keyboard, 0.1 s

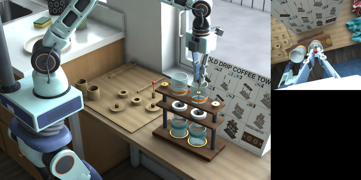R 203 814 1388, 0 100 0, 69 0 -72, 12. Base. Camera 1881, -2 53 85, 100 4 0

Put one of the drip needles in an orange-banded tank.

> f2 x12
